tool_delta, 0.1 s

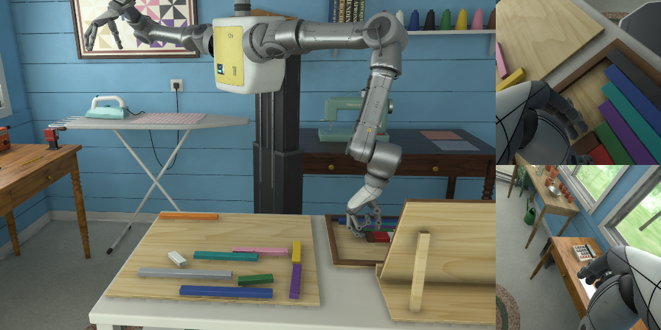R -570 57 1716, 0 100 0, -84 0 -54, 104, tips 9 -10 133, 25 112 135, 7 113 135, -11 113 131. L 348 565 1094, 37 93 -4, 92 -38 -10, 29, tips 15 -28 134, 26 -73 135, 7 -73 135, -11 -43 71. Base. Camera 604, -1 31 95, 100 2 0

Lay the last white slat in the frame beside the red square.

R500500500500500500500 L497495483501501498499t500500500i500500500m500500500r500500501 B500500500
